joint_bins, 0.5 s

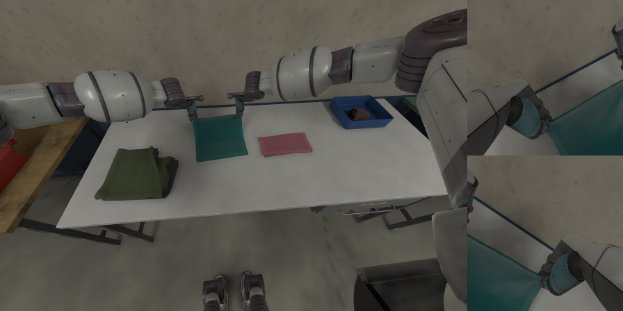R joints 112 33 -120 91 54 -44 78, 826 -108 932, 0 5 -100, 100 6 0, 0, tips 20 47 153, 30 62 155, 9 62 154. L joints 103 40 -106 94 48 -54 78, 812 138 934, 1 -6 -100, -100 -5 -1, 0, tips 21 -47 154, 30 -62 155, 6 -58 153. Torso joints 522. Base. Head -6 54. Camera 156 -7 1486, 58 -6 -81, -10 -100 0

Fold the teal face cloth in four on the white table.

126 134 130 142 105 122 145 0 128 128 128 128 128 128 128 128 128 125 133 129 143 107 121 144 0 128 128 128 128 128 128 128 128 128 128 128 128 128 128 128
